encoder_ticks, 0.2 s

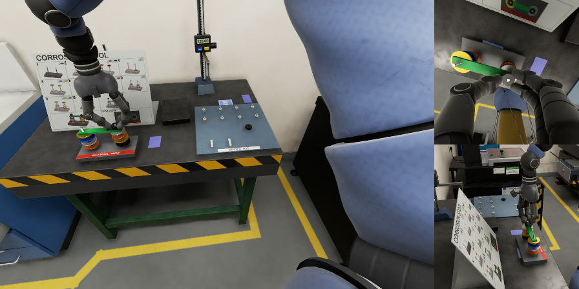R joints 131 4 -128 97 -50 36 -87, 753 92 127, 0 1 -100, -2 -100 -1, 17, tips 0 -20 176, 15 19 178, -15 19 177. Torso joints 510. Base. Camera 133 -33 530, 67 -27 -69, -38 -93 0
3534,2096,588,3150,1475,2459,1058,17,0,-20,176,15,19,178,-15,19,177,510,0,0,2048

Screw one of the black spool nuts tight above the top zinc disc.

3505,2110,630,3139,1413,2441,1343,2,0,-9,172,15,12,175,-15,12,175,511,0,0,2048
